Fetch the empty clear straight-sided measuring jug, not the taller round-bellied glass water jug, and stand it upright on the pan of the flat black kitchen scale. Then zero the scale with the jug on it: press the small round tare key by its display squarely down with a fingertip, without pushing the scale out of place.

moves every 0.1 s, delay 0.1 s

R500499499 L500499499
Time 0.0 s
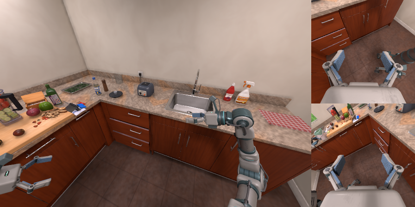C534 R546593354421539547559533573096e616643303 L391618302567554551558504419096e362640214

R500497498 L500497498
R501491498e504490496 L501491498e501494502
R501485497e507482493 L501485498e502487501
R501480497501500500500e507477492 L501479497501500500500e502481500
R501476497e507472492 L500476498e502479502
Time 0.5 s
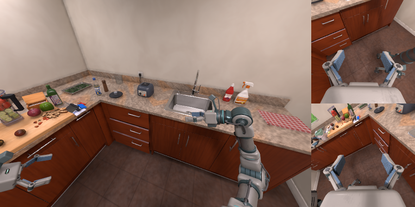C534 R545593356421539547559533574096e617641303 L390617304567554551558504419096e361640217

R500473498e507468493 L500473499e502476504
R500474499e506469494 L500475499e502477504
R500479499e504476495 L500479499e502479502
R500480499e503478496 L500480499e502480501
R500480499e502479497 L500480499e502480501
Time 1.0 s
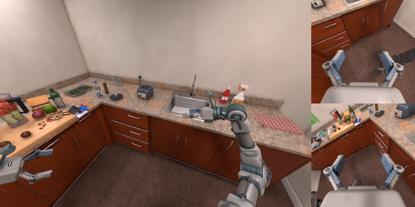C534 R542591361421539547559533574096e617638305 L387615309567554551558504419096e360640223

R500479499e502477496 L500479499e502480502
R500477499e503474496 L500477499e502478502
R500478498e503475496 L500478499e502478501
R500477498e503475496 L500477499e501477501
R500477499e503475497 L500478499e501478502
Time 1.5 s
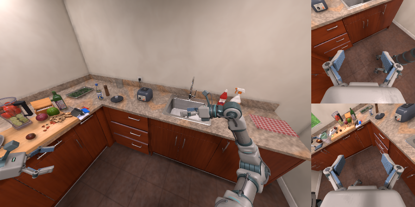C534 R541591365421539547559533574096e617635306 L386616313567554551558504419096e359638226

R500480499e502478497 L500481498e501481502
R500480499e502478497 L500481499e501481502
R500481499e502478497 L500480499e501480502
R501479498e503476497 L499479499e501479502
R500480498e502477497 L499480498e501480501
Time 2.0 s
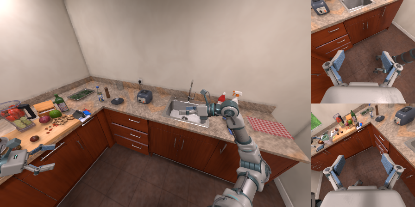C534 R540591367421539547559533574096e618633307 L385616315567554551558504419096e358638228

R500482498e501480498 L500482498e501481500
R500486498e500485499 L500486499e501483499
R500492499499500500500 L500492499
R500497499
R500498499500500500500 L500499499499500500500
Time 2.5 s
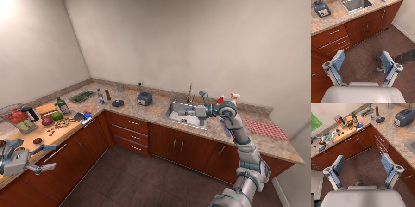C534 R539593368421539547559533573096e618634307 L384618316567554551559504419096e358639228

hold
hold
R501498497
hold
L500498498 B504499502
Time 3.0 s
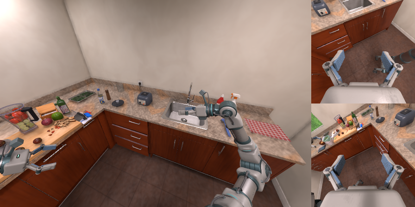C534 R539593368421539547559533573096e618634307 L384618316567554551558504419096e358639228

B509498504
B514498506
B518497507
B523496509
B527495512
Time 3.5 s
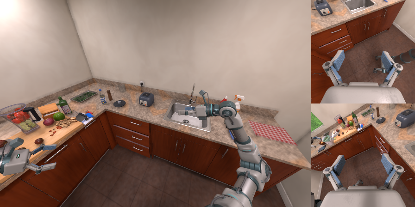C534 R539593369421539547559533573096e618634307 L384618317567554551559504419096e358639229

B532494514
B536493515
B540493517
B544493519
B548492520
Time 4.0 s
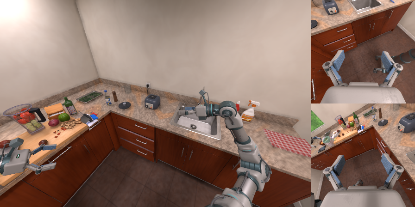C534 R539593368421539547559533573096e617634307 L384617316567554551559504419096e358639229

B552491522
B555490524
B558490525
B561490525
B564490527
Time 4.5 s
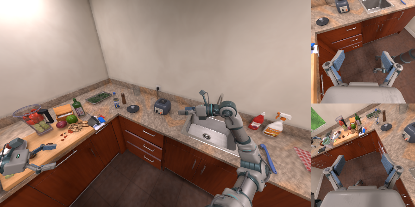C534 R539593368421539547559533573096e619634302 L384617316567554551559504419096e359639226

B566489528
B568489529
B571488530
B572488530
B573488531
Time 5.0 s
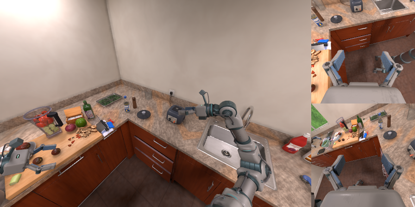C534 R539593368421539547559533573096e617634307 L384617316567554551559504419096e358639228

B574489532
B574488532
B574488531
B575488531
B575488532
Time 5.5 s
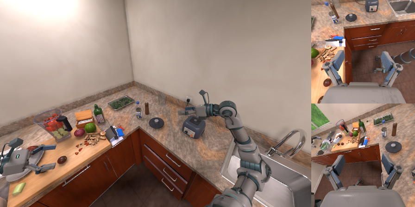C534 R539593368421539547559533573096e617633306 L384617316567554551559504419096e358639228

B574488532
B573488531
B572488530
B570489530
B568489529
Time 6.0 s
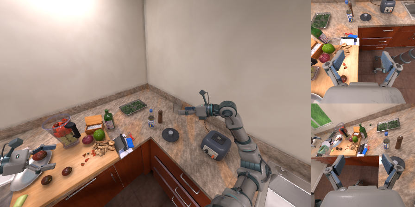C534 R539593368421539547559533573096e617633306 L384617316567554551559504419096e358639227

B566489528
B564489527
B562490527
B559490525
B556491524
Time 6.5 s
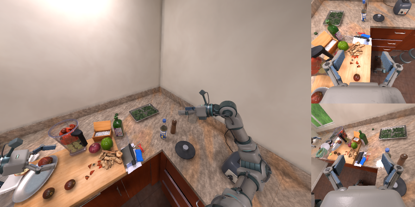C534 R539593368421539547559533573096e617633306 L384617316567554551559504419096e358639227

B552491522
B548492520
B545492519
B541493518
B537493516
